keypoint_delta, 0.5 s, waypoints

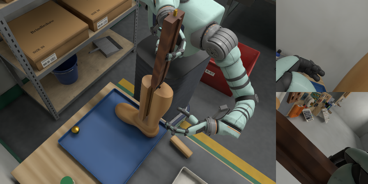R 90 416 393, -54 4 -84, 84 0 -55, 17, tips 13 25 103, 17 55 104, 3 55 104. L 167 684 343, -78 7 62, 62 -4 79, 62, tips 13 -2 105, 18 -77 105, 3 -77 105. Camera 934, 5 84 55, 100 -6 0

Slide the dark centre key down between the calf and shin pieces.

R497508500509508494484508509t501528488i499479492m501489495 L500500500503500504497500497t500501500i500500500m500500500
